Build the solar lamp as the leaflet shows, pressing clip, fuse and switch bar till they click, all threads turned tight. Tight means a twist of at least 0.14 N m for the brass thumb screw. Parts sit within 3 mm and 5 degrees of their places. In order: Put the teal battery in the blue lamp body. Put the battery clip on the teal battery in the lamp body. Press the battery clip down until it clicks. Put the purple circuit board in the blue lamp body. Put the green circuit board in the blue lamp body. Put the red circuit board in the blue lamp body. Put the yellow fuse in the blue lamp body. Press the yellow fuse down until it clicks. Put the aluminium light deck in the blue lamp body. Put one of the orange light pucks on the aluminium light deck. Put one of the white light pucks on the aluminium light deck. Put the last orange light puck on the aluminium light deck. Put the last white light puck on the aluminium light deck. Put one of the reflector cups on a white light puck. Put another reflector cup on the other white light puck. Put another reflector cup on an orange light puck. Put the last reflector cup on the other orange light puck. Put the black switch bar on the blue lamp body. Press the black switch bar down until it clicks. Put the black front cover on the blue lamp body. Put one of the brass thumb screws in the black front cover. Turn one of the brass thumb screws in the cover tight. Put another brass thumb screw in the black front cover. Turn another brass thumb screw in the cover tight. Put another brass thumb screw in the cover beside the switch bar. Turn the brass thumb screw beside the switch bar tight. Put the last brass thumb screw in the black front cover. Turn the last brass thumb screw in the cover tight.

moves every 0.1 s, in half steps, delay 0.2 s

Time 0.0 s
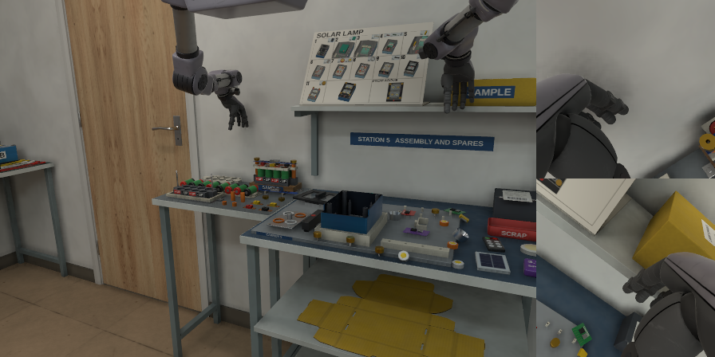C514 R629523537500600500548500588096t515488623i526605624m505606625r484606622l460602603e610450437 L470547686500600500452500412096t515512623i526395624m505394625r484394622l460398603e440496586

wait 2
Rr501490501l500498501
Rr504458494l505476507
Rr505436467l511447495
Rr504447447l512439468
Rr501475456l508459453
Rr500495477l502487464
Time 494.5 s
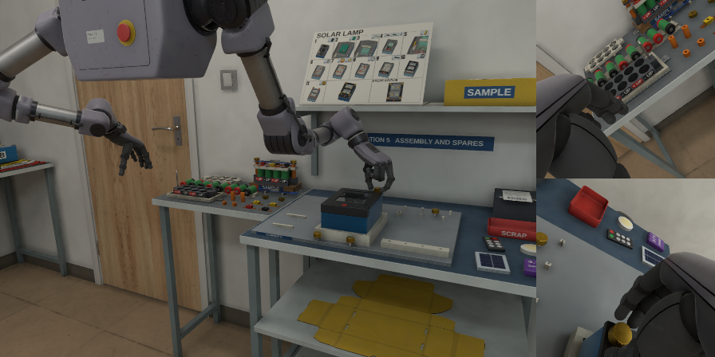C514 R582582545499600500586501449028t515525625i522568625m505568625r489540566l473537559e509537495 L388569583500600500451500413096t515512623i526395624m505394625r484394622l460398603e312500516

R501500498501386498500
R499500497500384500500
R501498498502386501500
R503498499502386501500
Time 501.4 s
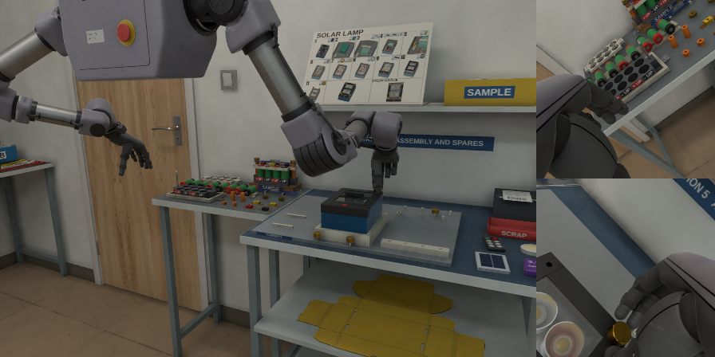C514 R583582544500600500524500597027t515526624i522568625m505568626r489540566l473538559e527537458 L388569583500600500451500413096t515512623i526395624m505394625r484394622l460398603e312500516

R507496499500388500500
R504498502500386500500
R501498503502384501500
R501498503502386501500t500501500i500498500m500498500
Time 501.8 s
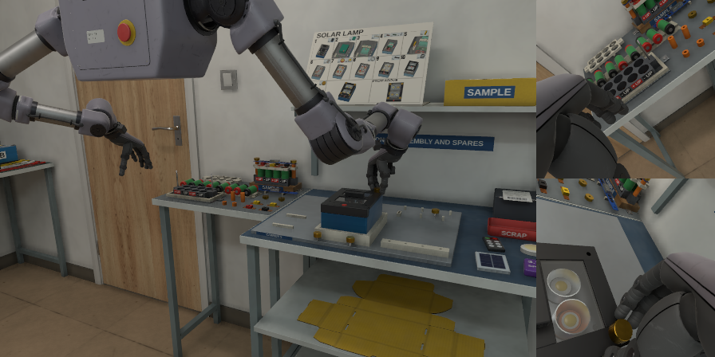C514 R583582544501600499456501590027t515526624i522568625m505568626r489540566l473538559e538530468 L388569583500600500451500413096t515512623i526395624m505394625r484394622l460398603e312500515

R500498500499400502500t500505500i500495500m500494500
R498498504497414501500
R498498504497426501500i500495500m500494500
R498496499498452499500t500504500i500499500m500501500
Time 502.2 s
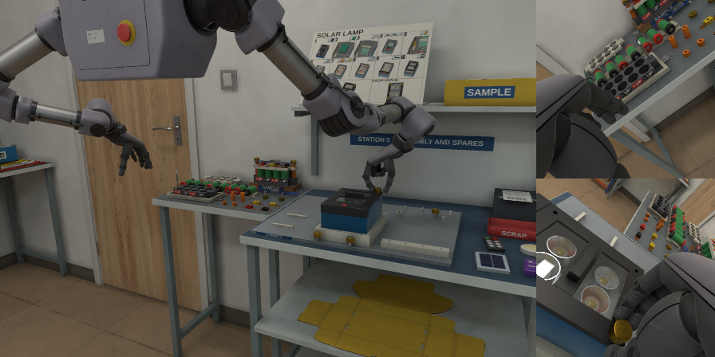C514 R583582544500600501408500539020t515529624i522565625m505564626r489540566l473538559e544517493 L388569583500600500451500413096t515512623i526395624m505394625r484394622l460398603e312500515

R499496497498486499500t500504500
R500502496498526499500t500503499i500497499m500497499
R501502498498558499500t501509497i499493498m500492497r500500498l500500498
R499502497500576500500t502515495i499490497m500489496r500500497
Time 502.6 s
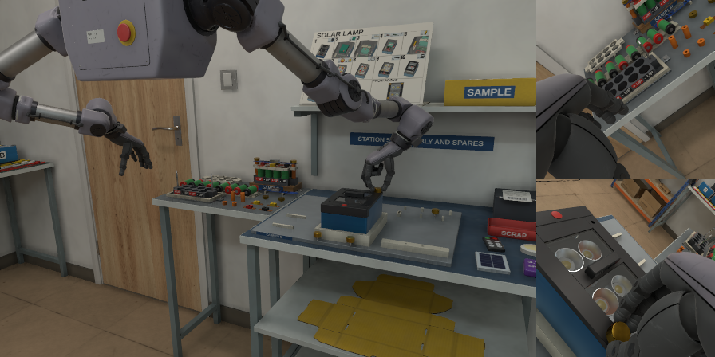C514 R583582544500600500404500526017t515532625i522564626m505563626r489540566l473538559e544513499 L388569584500600500451500413096t515512623i526395624m505394625r484394622l460398603e312500515

R499500497500592500500t502515495l500500497
R499500497502606501500t502516495r500500497
R498500499502616501500t502515495r500500497l500500498
R498500499502614501500l500500498
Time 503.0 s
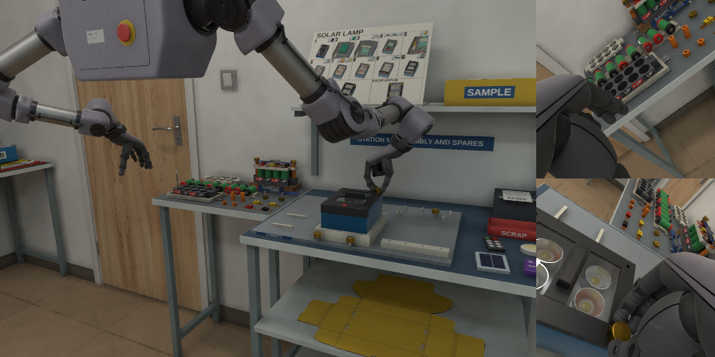C514 R583582544501600499437501578014t514533624i522563625m505561625r489540563l473538556e540527475 L388569584500600500451500413096t515512623i526395624m505394625r484394622l460398603e312499516

R497500501503616499500r500500497l500500498
R497500501503616499500
R497500501503616499500r500501497l500501498
R497500501503614499500
